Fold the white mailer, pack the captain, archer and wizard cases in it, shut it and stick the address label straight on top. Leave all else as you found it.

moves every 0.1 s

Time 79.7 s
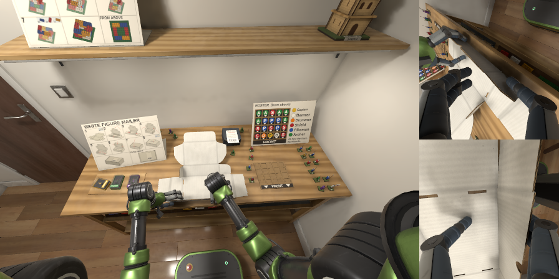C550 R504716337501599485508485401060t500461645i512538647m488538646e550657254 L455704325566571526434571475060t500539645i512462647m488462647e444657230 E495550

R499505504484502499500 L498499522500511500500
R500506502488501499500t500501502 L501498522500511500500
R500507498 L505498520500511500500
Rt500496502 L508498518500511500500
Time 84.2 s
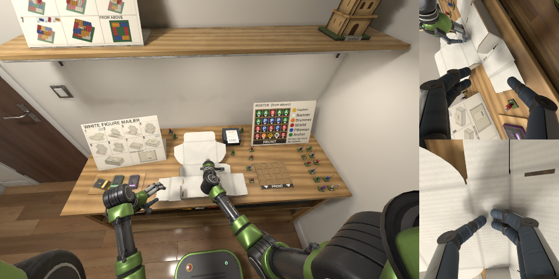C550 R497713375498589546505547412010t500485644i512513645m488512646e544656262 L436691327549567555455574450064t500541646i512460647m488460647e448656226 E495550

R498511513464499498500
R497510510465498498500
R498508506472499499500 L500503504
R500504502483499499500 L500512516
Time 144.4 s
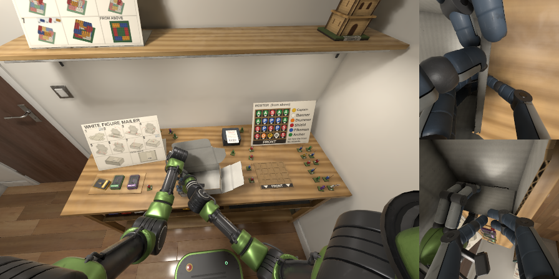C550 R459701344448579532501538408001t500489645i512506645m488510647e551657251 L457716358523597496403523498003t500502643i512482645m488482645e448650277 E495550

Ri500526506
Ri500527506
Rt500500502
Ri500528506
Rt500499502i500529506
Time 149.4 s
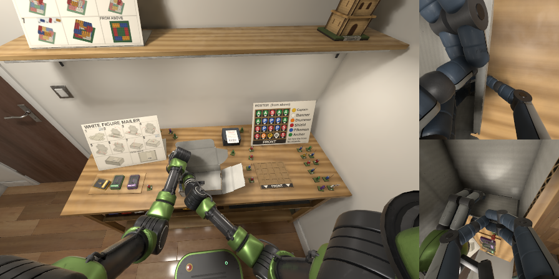C549 R461702346460585534506539408000t500491642i512502644m488500642e548657254 L458716359518598496402518498003t500501643i512481645m488481645e449649278 E495550

hold
R502515499t500508498i500500499m500502501 L499504500
R501508501i500501500 L499502500
R500499500t500504500i500504501m500505502 L499500500
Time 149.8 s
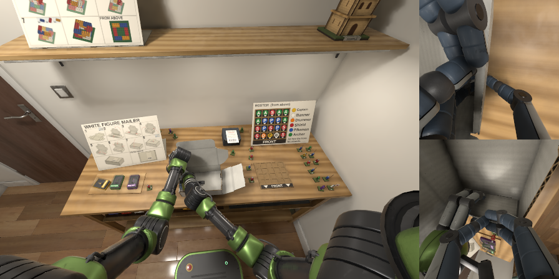C550 R461702346461586533506538408000t500492642i512502643m488500642e548657254 L458716358518598496402518498003t500501643i512481645m488481645e449649277 E495550

R501489498498500499500t500497502i500509503m500511503 L499499500
R510477494498500504500t500492503i500511503m500514504
R522466491499500510500t500491503i500510503 L500500499500499501500
R537466490500500509500 L501499498500500504500
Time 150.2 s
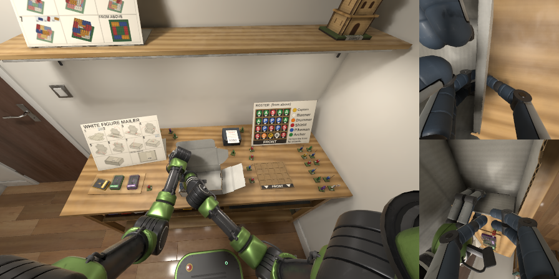C550 R465695344458585531504536407008t500487645i512512646m488512646e552657249 L458715357517598495402517498003t500502643i512481645m488481645e450649275 E495550

R547472492 L502499498500500508500
R553482496t500499500 L502499499500500510500
R552492498 L501499499500500510500
R536498499 L501499500500501509500
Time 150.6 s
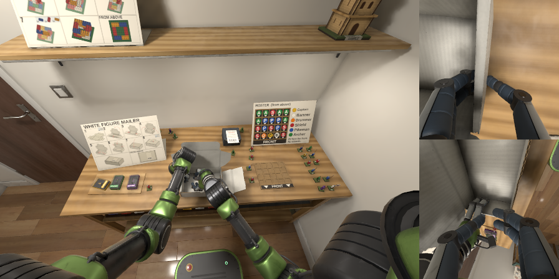C550 R483688342454583531503536407013t500484646i512515647m488514647e560656239 L458715357507600495400506498003t500502644i512481645m488481645e451649277 E495550

R517500499 L500499499500501507500t500489494i500516493m500517492
L502498498t500496498i500506498m500506498
L502498497t500501500i500499500m500499500
L504498495t500502500i500498500m500498500
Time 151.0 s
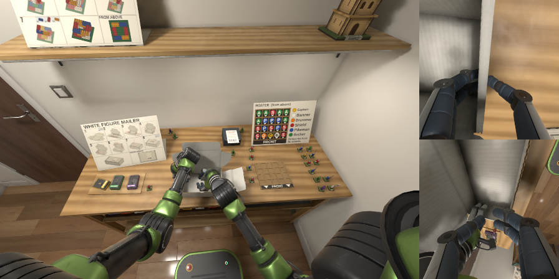C550 R487688342454583531503536407013t500484646i512515647m488514647e561656236 L458715357500600495400500498005t500503644i512481646m488481645e453648277 E495550

L504498493t500503500i500497500m500497500
Lt500504500i500496500m500496500
Lt500523501i500486501m500487501
Lt500523501
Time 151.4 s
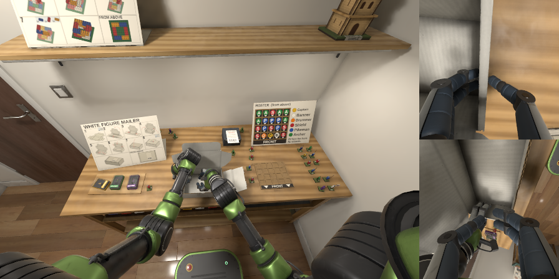C550 R487688342454583531503536407013t500484646i512515647m488514647e561656236 L459714355500600495400500499017t500510644i512475646m488476645e453649276 E495550

R500500500 Li500492501m500492501
Li500499500m500499500
Li500504500m500503500
Li500505500m500504500
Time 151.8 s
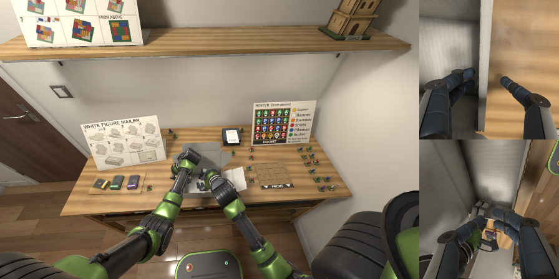C550 R487688342454583531503536407013t500484646i512515647m488515647e561656236 L459714355500600495400500499043t500529645i512468647m488469646e453649276 E495550

hold
hold
R500500498
hold
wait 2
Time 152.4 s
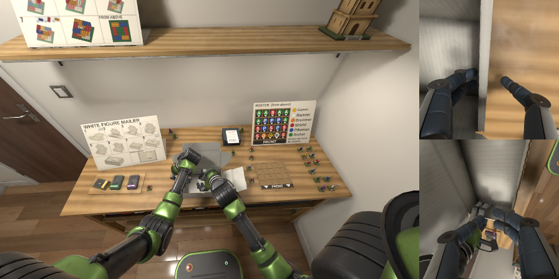C550 R487688342454583531503536407013t500484646i512515647m488515647e561656236 L459714355500600495400500499040t500529645i512472647m488472646e453649276 E495550

R509493496491509504500t500499500i500501500m500501500 L499489498503498491500
R520488494482519508500 L498478498506496482500
R532486496475529512500 L497464498506497480500
R540489500471535514500m500501500 L498457498504500484500t500497500i500504500m500503500
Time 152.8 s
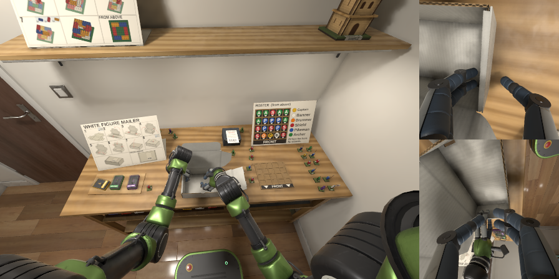C550 R495684341452584524476514404015t500483646i512515647m488515647e560656236 L459706355519598501402519496040t500529645i512472647m488472646e449651271 E495550

R546493503470538517500 L502460499503509490500t500489500i500512500m500511500
R548496505470540518500 L506470499505519494500i500512500
R549498506471541518500 L513479499508532497500t500490500i500507500m500511500
R548497506472542518500 L520485497512541498500t500493498i500506498m500505499
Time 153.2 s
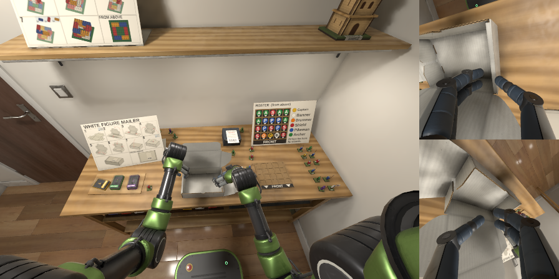C550 R512683342443580520435471430015t500483646i512516647m488516647e556656238 L462695355527596501406526524018t500518645i512483647m488483646e448653268 E495550

R548498505473542519500 L525491496515546500500t500498500i500503500m500502500
R548498504474542519500 L527497496517547502500t500494498i500506498m500504499
R548499501474543519500 L527504497520547505500t500486494i500512496m500511496
R547501496474543519500 L524511498522546507500t500499500i500501500m500501500
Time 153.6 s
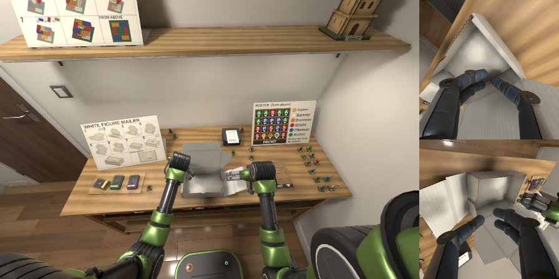C550 R529682344436572528423438484015t500483646i512516647m488516647e552657242 L472695354525597506437512577001t500508642i512491644m488489644e447655257 E495550

R542504486475543519500 L518519499524544509500t500494498i500505498m500506498
R537507474477541519500 L510526500527541510500t500509505i500493503m500495503
R533513463483530513500 L504532500528537511500t500506503i500495502
R532520460491516507500 L501535499527531511500t500507503
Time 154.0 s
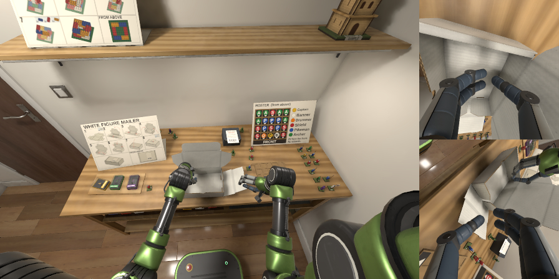C550 R543685334437567539442426533015t500483646i512516647m488516647e550657238 L476704355520595525483478596010t500514645i512487646m488487646e443657243 E495550

R535530473 L499535498519519507500
R539538492 L499533498
R537545510 L499529499503502500500
R530547518 L500524500
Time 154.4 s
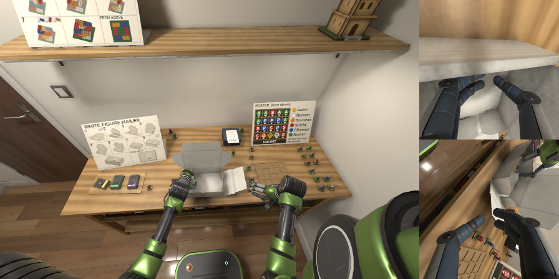C550 R556699333437566540444425535015t500483646i512516647m488516647e547656237 L476715356520592535496466594013t500516646i512486646m488486647e442657238 E495550

R518543518499501499500 L500515500
R508534514
R501520508500501499500 Li500493503
R499508503 Li500492504m500498501
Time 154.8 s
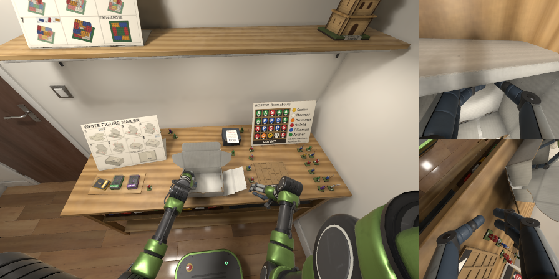C550 R559711338437567540444425536015t500483646i512516647m488516647e549657243 L475717356520592535496465594009t500516646i512491643m488487646e441657238 E495550

Li500490505m500497501
Li500489505
Li500487506m500496501
Li500486506
L499505498499500500500i500485506m500496501
Li500484506
R499499501 Li500483506
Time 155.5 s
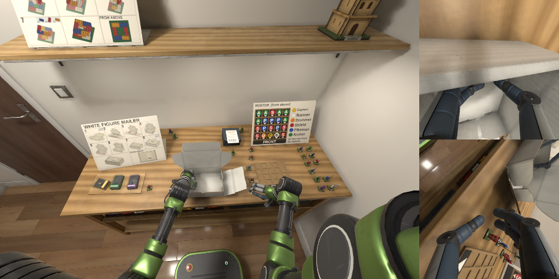C550 R559711338437567540444426536015t500483646i512516647m488516647e549657243 L475716356519592535496465594011t500516646i512490644m488485646e442657238 E495550

Li500482507m500497501
Li500481507
Li500480507
Li500479507
Li500478506
R495501502t500499500i500501500m500501500 Li500477506
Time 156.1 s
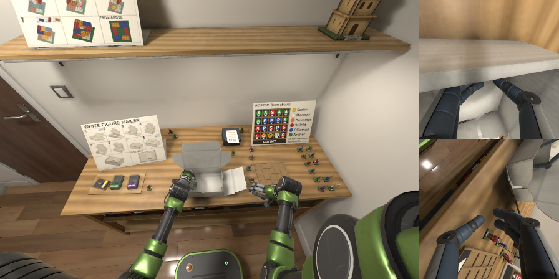C550 R559711338437567540444426536015t500483646i512516647m488516647e549657243 L475716356519592535496465594012t500516646i512490645m488484647e442657238 E495550

R485504507 Li500476506m500499500
R477507512 Li500475506
R472509515i500501500 Li500474506m500501500
R473499515500498500500t500495500i500506500m500505500 Li500473506
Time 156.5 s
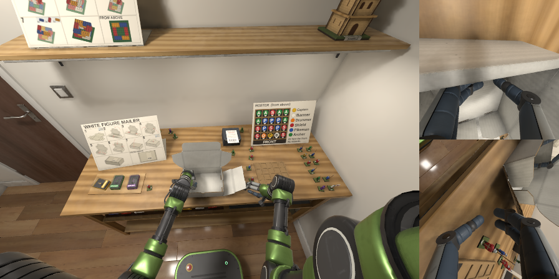C550 R552713342437567540443426536017t500482646i512516647m488517647e550657244 L475716356519592535496465593012t500516646i512489645m488483647e442657238 E495550

R474481513500495500500 Li500472506m500502500
R476469512500491500500t500493500i500508500m500507500 Li500472506
R477470512500488500500t500494500i500506500m500506500 Li500471506
R476476513500485501500t500493500i500506500m500507500 Li500470506
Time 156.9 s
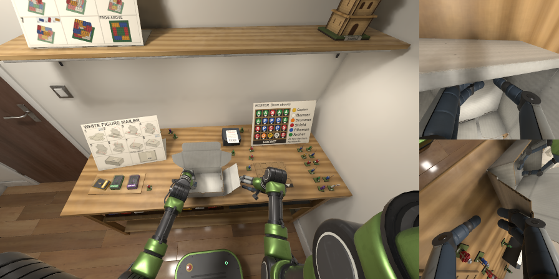C550 R543705346434567534440426531030t500476646i512523647m488523647e552657248 L475716356519591536496465593012t500516646i512488645m488485647e442657238 E495550

R475481514500483501500t500494500i500507500m500506500
R474486514500481501500t500494500i500509500m500507500 Li500469506
R473490514500481500500t500494500i500510500m500506500 L500508496i500469506
R475493512500482500500i500509499 Li500468506
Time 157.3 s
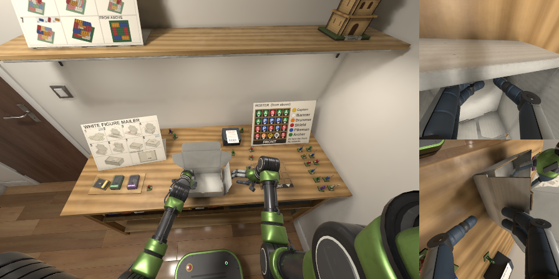C550 R534700351428567518435426517045t500469646i512531647m488530647e553657258 L475716356519592536496464593012t500516646i512488646m488485647e442657238 E495550

R478495510500485500500i500507499
R480494507500488497500 Li500467506
R480490504500489491500 Li500466506
R479490503500489486500
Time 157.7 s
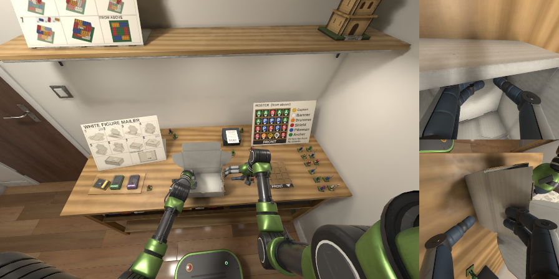C550 R526697354429570505430429505051t500466646i512535646m488533647e552656266 L475716356519592536496464593012t500516646i512488646m488485647e442657238 E495550

R477494502500489483500i500502501 Li500465506
R477500501500491481500i500502501
R479504500500495479500 Li500464506
R482508499500498478500i500502501 Li500464505
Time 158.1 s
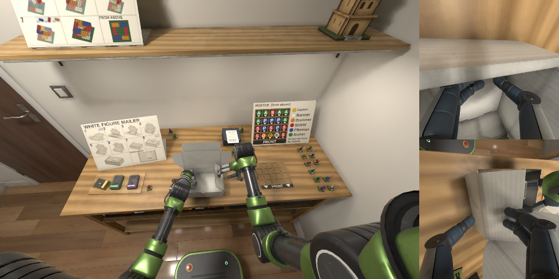C550 R519697354447585498416447497050t500466646i512534646m488531646e548655271 L475716356519592536496464593012t500516646i512487646m488485647e442657238 E495550

R484511498501500478500m500502500 Li500463505
R487513499501500479500i500501501m500503500
R491515499501500481500i500499501 Li500463505
R494516498501500484500t500502500i500499500m500501501 Li500463505
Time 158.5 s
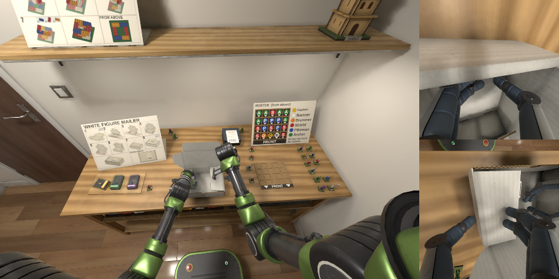C550 R515701354470595499405470496051t500466646i512536647m488532646e544654274 L476716357519591536496464593013t500516646i512487646m488485647e442657238 E495550

R498517497501500487500t500505499i500496499m500497500 Li500462505
R499518497501500491500t500513497i500491498m500490499
R499519498500500494500t500523493i500482496m500481496
R499517499500500495500t500516495i500487497m500485497 Li500462505
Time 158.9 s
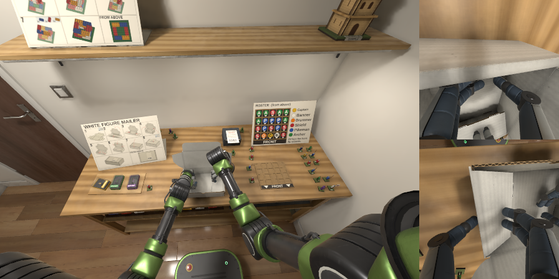C550 R515707354483599500402483496036t500475644i512528645m488528646e541653274 L476716357519591536496464593013t500516646i512486646m488485647e442657238 E495550

R500513499500500495500t500512497i500491499m500487498
R500512499500500495500t500510498i500496500 Li500462505
R500510499500500494500t500512498i500495500m500491499
R500508499500500493500t500513497i500494499m500491498 Li500462504
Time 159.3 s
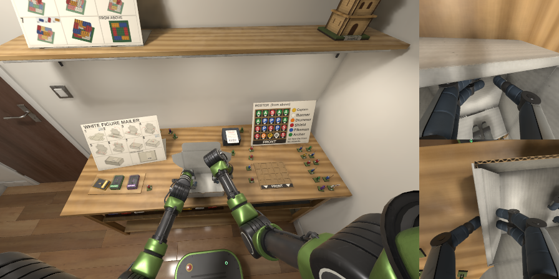C550 R515711354490600500401490496020t500481642i512519644m488518644e540653276 L475716357519591536496464593013t500516646i512486646m488485647e442657239 E495550

R500507499500500492500t500513497i500493499m500492499
R500506499500500492500t500513496i500493498m500492498 Li500462504
R501506499500500492500t500514496i500493498m500490498
R501507499500500494500t500515495i500491497m500489497
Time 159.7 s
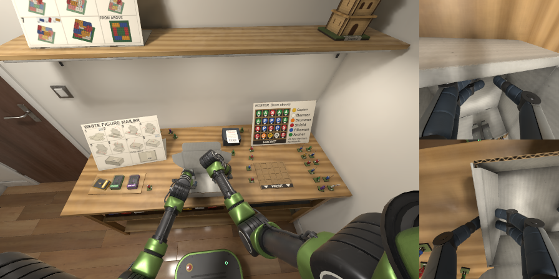C550 R516711354500600500400500496016t500484642i512517644m488516644e538652277 L476715357519591536496464593014t500516646i512485646m488485647e442657239 E495550

R499509499m500488497
R498510499t500516494i500490497m500487496
R499509499499500499500
R499508499499500500500t500518492i500490497m500486496
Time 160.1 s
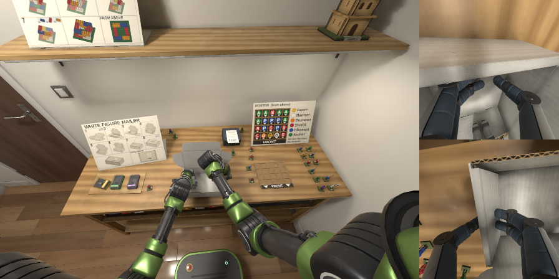C550 R516711355503600501400503496016t500483643i512516644m488516644e537652278 L476715357519591536496464593014t500516646i512484646m488485647e442657239 E495550

R499508499499500501500
R500508499499500503500t500520491i500489496m500485495 Li500464505
R500507499499500505500 Li500465505
R501507499499500509500t500521491i500487496m500484495
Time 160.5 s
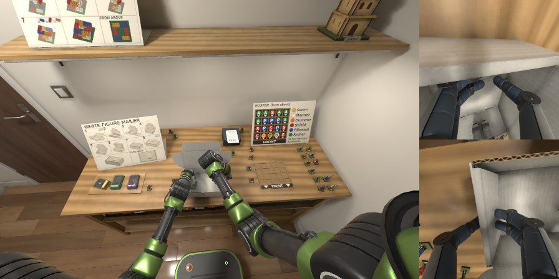C550 R516711355500600501400500496015t500483642i512516643m488516644e538652277 L476715357519591536496464593014t500516646i512484646m488485647e442657239 E495550

R501507499499500513500
R502507499498500516500t500522490i500486495m500483494 Li500466505
R503507499498500519500
R503507499498500522500i500484494m500481493
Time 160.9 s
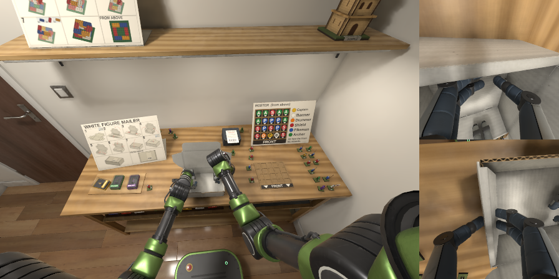C550 R517711355482598500402482496014t500486641i512517645m488517645e542653275 L476715357519591536496464593014t500516646i512484646m488485647e442657239 E495550

R504507499499500523500 Li500467505
R503507499499500523500
R502507499499500521500t500517494i500482492m500478491
R501506499499500517500t500514495i500480491m500476490
